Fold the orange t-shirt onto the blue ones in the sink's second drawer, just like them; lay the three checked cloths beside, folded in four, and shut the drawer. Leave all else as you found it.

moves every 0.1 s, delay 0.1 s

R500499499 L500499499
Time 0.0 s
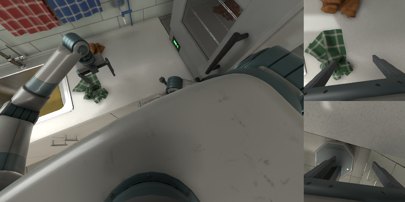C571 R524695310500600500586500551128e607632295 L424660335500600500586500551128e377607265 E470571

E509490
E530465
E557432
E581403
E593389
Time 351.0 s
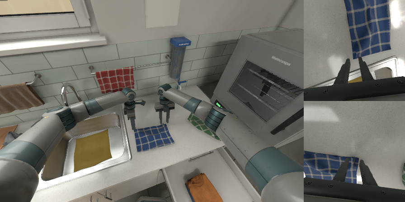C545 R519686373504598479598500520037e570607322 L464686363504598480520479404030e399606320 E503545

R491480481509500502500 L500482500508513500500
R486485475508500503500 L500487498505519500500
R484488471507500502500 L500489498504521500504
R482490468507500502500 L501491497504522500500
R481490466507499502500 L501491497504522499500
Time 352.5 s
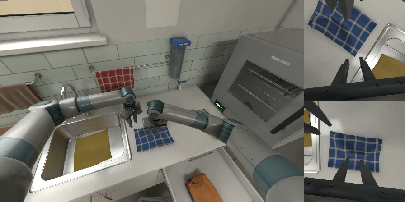C545 R500674344498600509598500522037e582616314 L465675362500600500445500417037e391597321 E503545

R475506483e473504504 L503505497500522499500
R475506483498499498500 L503505497500522499500
R475506483498499499500 L504505497501522499500
R475506483498499499500 L503505497501522499500
R476506483497500498500 L503505497501522499500e501496502
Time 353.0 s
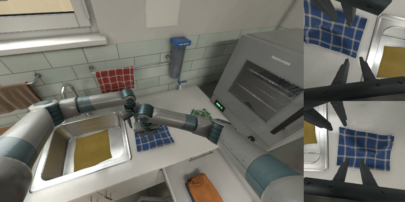C545 R489677337500600505597499522037e572619315 L466677362501600500420501440037e391597321 E503545

R475506482 L504505497501522499500
R476506483498500498500 L504504498501522499500
R476506483498499499500 L504505497501522499500
R479505485498499499500 L503504498500519499500
R484504488 L502503498500515499500
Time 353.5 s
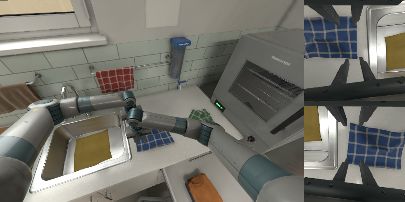C545 R480679331503600502597497523037e561621314 L467680361503600501407503464037e392596322 E503545

R490502492499500499500 L502501498500510499500
hold
hold
hold
hold
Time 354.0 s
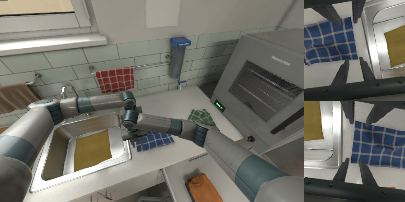C545 R476681328504600500597496523037e556622314 L468681361504600500403504477037e391596322 E503545

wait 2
R501502499 L501503498
R501506499 L501507498
R502512500500499501500 L502512496500499501500
R502517500 L503516496
R502520500 L503518495501498501500
R502520500501499500500 L503519495
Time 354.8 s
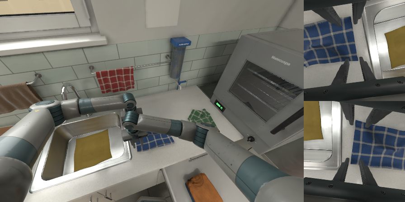C545 R476684328504600500597496523037e557623313 L468684360503600500403503477037e392598321 E503545

R502517500501498500500 L503517495
R501513500 L502513496
R502508499 L502508497
R501504499
hold
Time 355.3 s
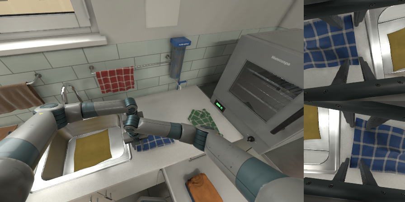C545 R476690329504600501597496525037e557625311 L469690359503600501403503475037e394601320 E503545

hold
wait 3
R501500499 L500500499
R501501499 L501501499
R501502499 L501503499
R501503499 L501503499
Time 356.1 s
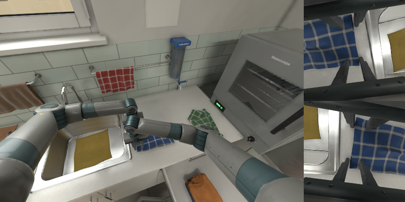C545 R476691329504600501597496525037e557626311 L469691359503600501403503475037e394602320 E503545

R501503499 L501503499
R501503499 L501503499
R501503499 L501503499
R501503499
L501503499500499500500
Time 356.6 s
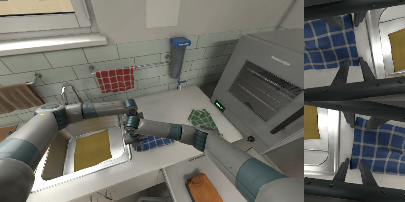C545 R476692329504600501597496525037e557626311 L469692359503600501403503475037e394602320 E503545

hold
hold
hold
R502503499500500500494 L500503499500500500495
R503503499 L502502499
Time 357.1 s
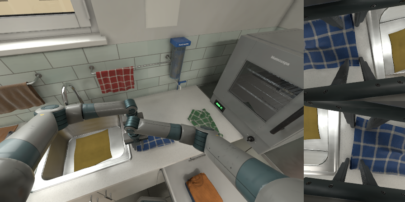C545 R476692329503600501597496525037e557626311 L469692359504600502403504475035e394603321 E503545

R504502500500500500494 L502502499499500501492
R506502500 L504502499
R506502500500500500490 L504502499499500501493
R507502500500501500490 L505502500
R507502500500501501496 L505502500500500501495
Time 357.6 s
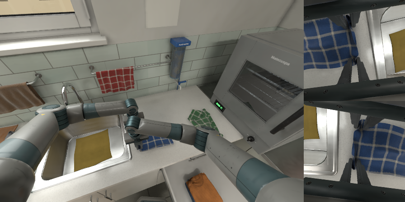C545 R477692330504600501597496526015e558626311 L470692360504600501403504475017e395603321 E503545

R507501500 L506502500
R507502500500500500496 L506501500500500500495
R508502500 L506502500
R507502500 L505502500500500500495
R507502500 L505502500
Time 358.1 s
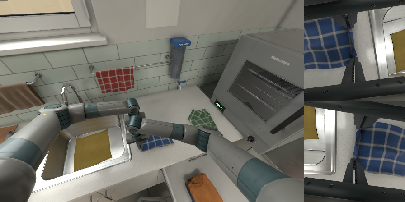C545 R479692330503600502597496525006e560626311 L472692360504600501403504475003e396603321 E503545

R506502500 L505502500
hold
hold
hold
R503502499
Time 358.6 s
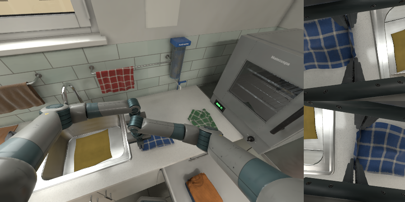C545 R480692330503600502597496525006e561626311 L473692360503600501403504475003e398603322 E503545

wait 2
R504497499499500501500 L502496499500500501500
R505490499 L504490500
R507481500500500502495 L506481500499500502500
R509473501500499503500 L509473500498500503500
R513470501500499504500 L513469500498499504500
R518471502500499504500 L517470501498499504500
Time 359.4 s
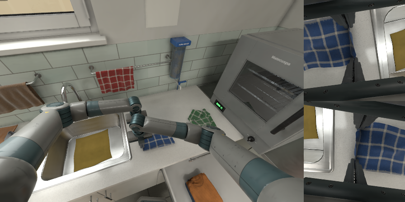C545 R481689330502600501597498525003e564625311 L474689360502600500403502475003e399601323 E503545

R522473503500500504500 L521473503498499504500
R526476504500500504500 L524476504498499503500
R528480505500499504500 L527479504498499503500
R530483505500499504500 L529482504498500503500
R531487505500499503500 L531486504498500503500
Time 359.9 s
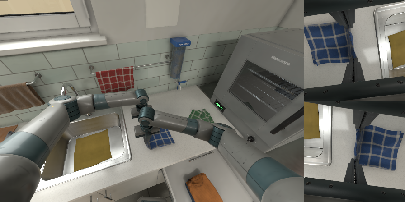C545 R490678332496600501596504526003e575622312 L482678361497600497404497473003e407596328 E503545

R533489505500500503500 L531489504498500503500
R534492505499500503500 L532492505498499503500
R534494506499499503500 L532494505499499503500
R533497506500499503500e537492491 L532497505499499503500
R533500506500499503500e536492490 L532500505499499503500
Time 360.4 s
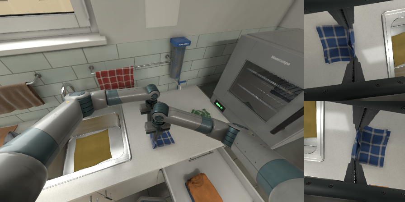C545 R502674335491600501596508527003e589619310 L494674364493600494404492473003e422594333 E503545

R533504506500500504500 L531503505499500503500
R532507505500500504500 L531506504499500503500
R532510504500499504500 L530510504499500503500
R530513504500499504500 L529513504498499503500
R528517504500499504500 L526517504498499503500
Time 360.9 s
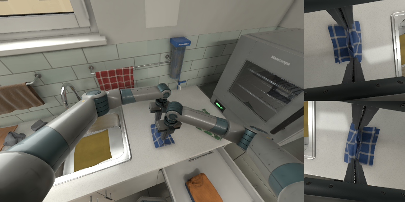C545 R515676337486599500595513528003e602618305 L506675366489599492405487472003e438595334 E503545

R526520505500499504500 L524520503498499503500
R522524504500499504500 L520524502499499504500
R517526503500500504500 L516526502499499504500
R512524501501500504500 L511524501499499503500
R507520500 L507520500499499502500
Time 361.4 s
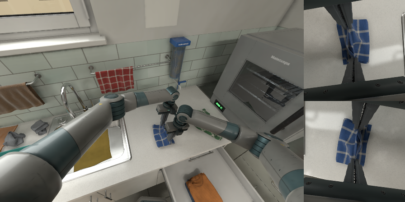C545 R525684339481598499594518529003e611619297 L515684368484598488406481471003e456598331 E503545

R503513499 L502512500
R501506499500500501500 L500506499500500501500
R499502499
L499500499
hold
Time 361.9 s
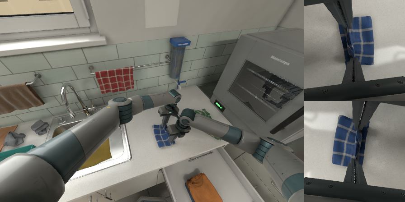C545 R527689340478598500593521529003e613620294 L517689369482598487407479471003e463600329 E503545

hold
hold
hold
R498499499 L498499498
R497500499 L497499498
hold
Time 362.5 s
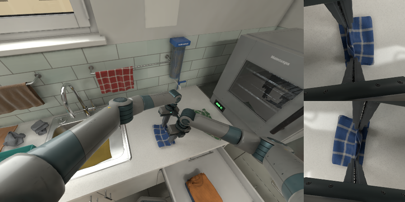C545 R527690340478598500593521529003e613620294 L517689369482598487407479471003e463600329 E503545

hold
hold
L498499499
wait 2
R500499499500500500510 L500499499500500500510
R501499500500499499500 L501499500500500499500
R503499501501499499500 L504499501
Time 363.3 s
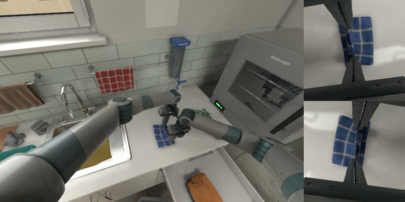C545 R527690340478598500593521529009e613621294 L517689369482598487407479471006e463600329 E503545

R506499502501499498503 L506499501501500498503
R509499502502500496500 L509499502501500496500
R512499503502500494500 L512499503502500494500
R515498504503500491500 L515498504503500491500
R516496505504500489504 L516497504503500489504
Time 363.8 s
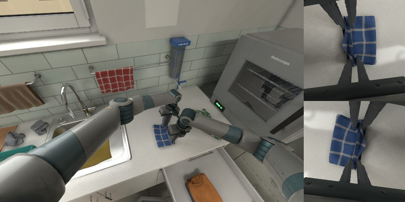C545 R529690341482598501594517530016e614620294 L520689370486598488406483471016e464600329 E503545

R515490505504500489500 L514491504503500489500e485497505
R512483503503500490504 L510484503503500490505
R509477502502499492500 L504476501503499492500
R506475500502497494503 L498472499503498493500
R501477499502491496500e500485512 L488473499504493495500
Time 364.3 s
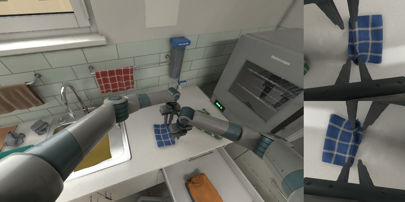C545 R535686343495600506595504531024e613617297 L525686372499600492405496470025e457599331 E503545

R498482497501484497500 L479476498505489496504
R495487496501479497500 L471479497506485497500
R495490495500477498505 L467480497506483498500
R494491495500477498500 L465481497506483498500
R494491494500477498500 L465481497506483498504
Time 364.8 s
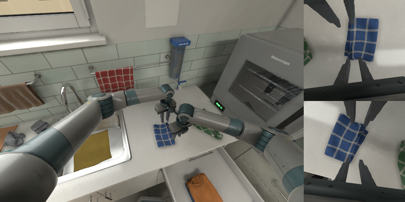C545 R535679342498600507587498549032e614612301 L518676371505600500410504457029e439597333 E503545

R494491494500476498500 L465482496506483498500
R494491494501476498505 L465482496506483498500
R494492495500476498500 L465482497506483498500
R494492495501477499500 L465481497506483498504
R493493496500477499500 L466482496506482497500
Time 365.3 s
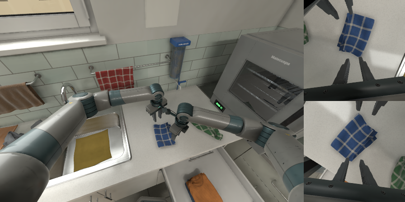C545 R533676340498600507567496574037e614608304 L505669371506599510423511438033e421596332 E503545

R493496495500478499500 L466482495506481497500
R492499496501479498500 L468482493507480495500
R491501496501481498503 L469482493507480494500
R491503496501481499500 L469482492507479493500
R490503496501481499500 L469481492507479493503
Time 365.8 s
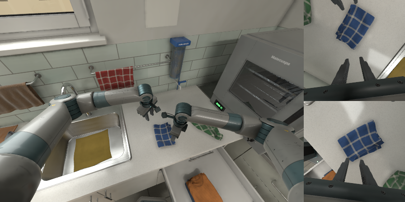C545 R531675339498600507542494591038e612606307 L492663369508597521442521421037e406596328 E503545

R490504497501481499500 L470481492507478493500e466499486
R490504497501481499500 L470482492507478493500
R491503497501482499500 L470482492507478493500
R491503497501482499500 L469482492506479493500
R491503497501481498500 L469482492506479493500
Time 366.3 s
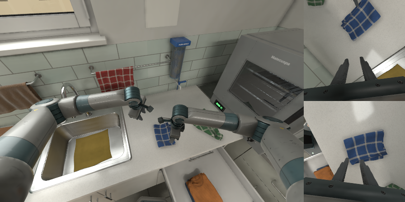C545 R527677338498600508517493598040e610605309 L480656366509594533470534411040e392596322 E503545

R491504497501481498500 L469482492507479493503
R490504496501481498500 L469481492507479493500
R491504496501481499500 L469481491507479494500
R491503497501481499500e493494508 L469481491507478494500
R491503497500482499503 L470482491507479494500
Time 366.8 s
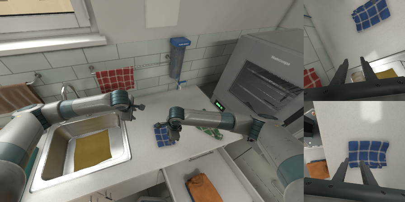C545 R524678337498600508491492599040e607604311 L468649363507590544500544410043e381597315 E503545

R492503497500484499500 L474484493506481494500
R494503497500488499500 L478488494505485495500
R496501498501492500500 L487492496
L493495497
hold
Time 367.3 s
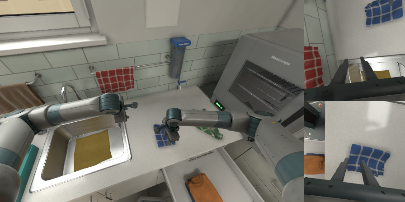C545 R521680336498600508471492595043e605602314 L458643361503585552525550417043e375598309 E503545

hold
hold
hold
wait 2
R501499499 L502499499
R502499499
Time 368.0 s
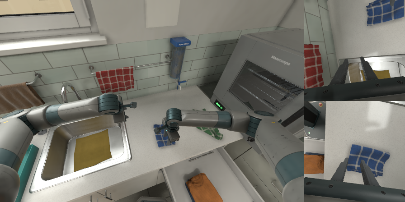C545 R520680337497600509470491595043e605602314 L457643360502585552526550417043e374598309 E503545

hold
hold
L501499499
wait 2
R501503498500501500500
R501507497
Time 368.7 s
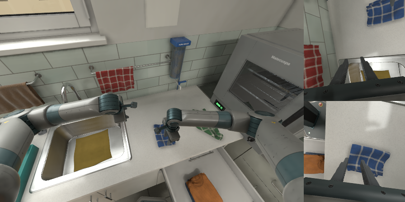C545 R521680337497600509470491595043e605602314 L458643361502585552526550417043e374598309 E503545

R500512496499503500500
R500516496499503500500
R499519496499504500500
R500520496500504500500
R500517496500504500500
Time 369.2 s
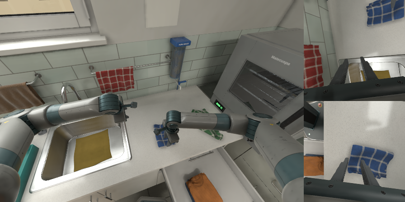C545 R521684336498600508473492596043e605605312 L458643361502585552526550417043e374598309 E503545

R500514497
R500509497500502500500
hold
hold
hold
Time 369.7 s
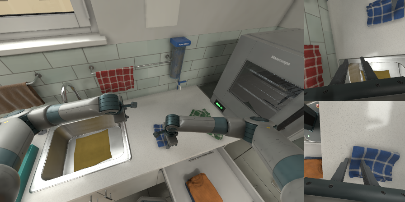C545 R521690335498600507477492597043e604608311 L458643361502585552526550417043e374598309 E503545

hold
hold
R500500499
R500501499
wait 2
R501501499
hold
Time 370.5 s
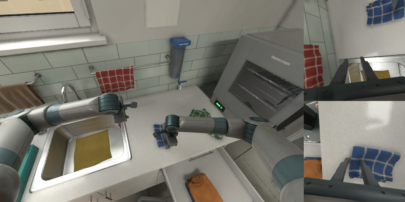C545 R521690335498600508477492597043e604609311 L458643361502585552526550417043e374598309 E503545

R501502499
hold
R500501499
hold
hold
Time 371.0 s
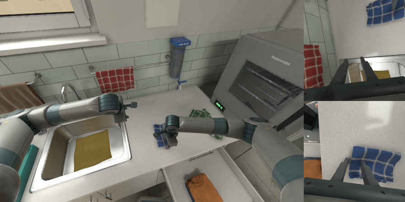C545 R521691335498600508477492597043e604609310 L458643361502585552526550417043e374598309 E503545

hold
R500500499
R500501499
R500502500
R500502500
R500502499
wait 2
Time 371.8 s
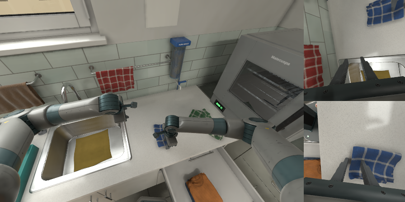C545 R520692335498600507477492597043e603609311 L458643361502585552526550417043e374598310 E503545

R500501500500500500494
R500501502
R500501504500500500492
R499501505
R499500505501500500490
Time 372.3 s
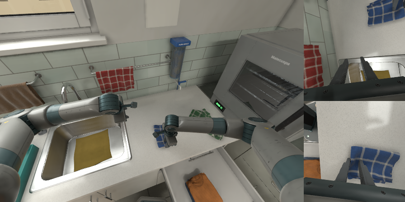C545 R520692336498600507477493597029e603609311 L458643361502585552526550417043e374598310 E503545

R499501505501500500490
R499501505500500500493
R500501505
R500501505500500500491
R500501505
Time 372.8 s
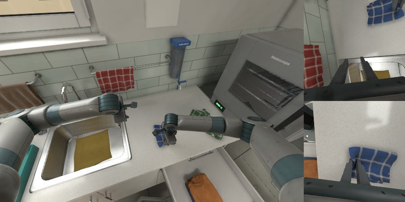C545 R520692338498600507477492597009e602609312 L458643361502585552526550417043e374598310 E503545

R500502505500500500495
R500501505500500500495
hold
R500503501
R500501500
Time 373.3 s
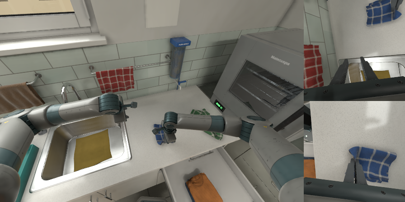C545 R519691340498600508477492597004e601609312 L458643361502585552526550417043e374598310 E503545

R501501499500500500490
hold
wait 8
R500494501
R500486503501500500500
R498473506502499500500
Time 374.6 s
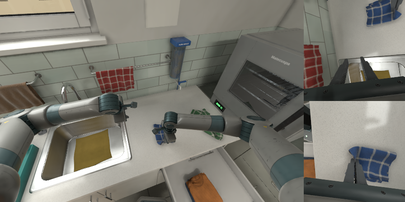C545 R519691340498600507477492597003e601609312 L458643361502585552526550417043e374598310 E503545

R498463509503499500500
R498456509503499500500
R499453509503498500500
R500452508503498500500
R502452508502497500500
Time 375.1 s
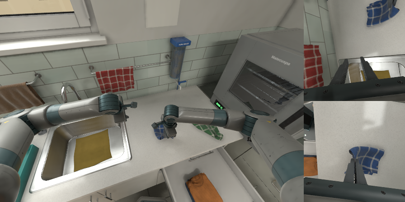C545 R518680343498599510476489596003e602602315 L458643361502585552526550417043e374598309 E503545

R504451506502497500500
R505452505501497500500
R505459503501497500500
R504467502
R503479501
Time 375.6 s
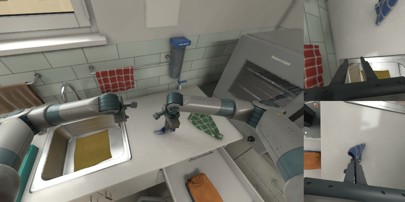C545 R519660346497599513472487595003e604592319 L458643361502585552526550417043e374598309 E503545

R502489500500499500500
R501495500
hold
hold
hold
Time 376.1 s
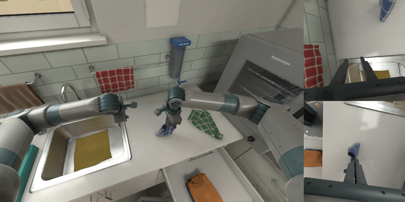C545 R520654347497599513470487595003e605589319 L458643361502585552526550417043e374598309 E503545

hold
hold
hold
hold
hold
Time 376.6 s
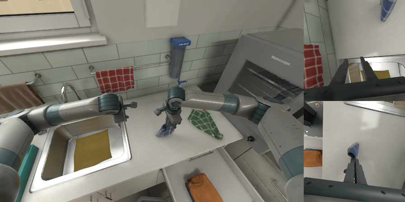C545 R520654347497599513470487594003e605589319 L458643361502585552526550417043e374598309 E503545

hold
hold
hold
R509499495
R518499492499500501500
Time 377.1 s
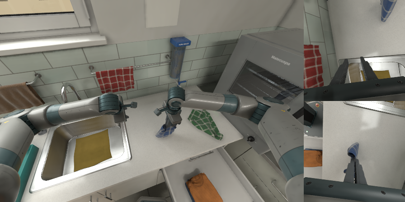C545 R520655347497599513470487595003e605589319 L458643361502585552526550417043e374598309 E503545

R532499486497500501500
R543499481495500501500e538493478
R551499478494500500500e543490474
R554499477494500500500
R555499477494500500500
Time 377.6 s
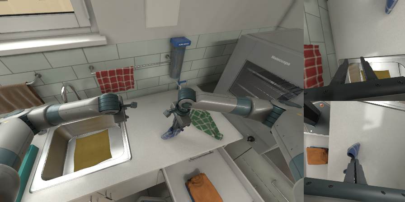C545 R530655343496599510470489595003e617587313 L458643361502585552526550417043e374598309 E503545

R554499476494500500500
R554499475494500500500
R553500474494500500500
R552501473
R551502472497500499500
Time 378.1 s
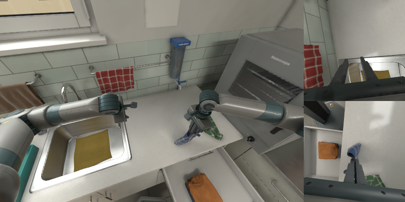C545 R553655334496600501470498595003e634584299 L458643361502585552526550417043e374598309 E503545

R551503471498500499500
R550503470
R550503470498500499500
R549503470
R549505470498500499500
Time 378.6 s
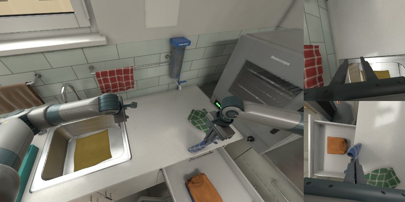C545 R574656323496600498470501595003e649580281 L458643361502585552526550417043e374598309 E503545

R548508471
R546514473500500499500
R544519475502500500500
R541526479505500500500
R539531482507500500500
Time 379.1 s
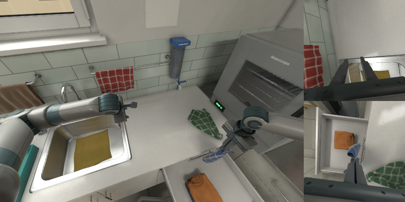C545 R592660313497600497470502595003e658574261 L458643361502585552526550417043e374598310 E503545

R537537484508500500500
R535539486509500500500
R533542488509500500500
R531544491508500500500
R529545495508500501500
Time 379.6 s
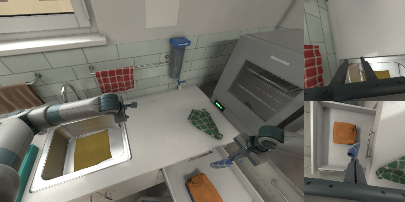C545 R607675307496600507471492595003e662572246 L458643361502585552526550417043e374598310 E503545

R527547498507500502500
R525548501507500502500
R523549503507500501500e497513506
R520551504507500501500
R516551505506500501500
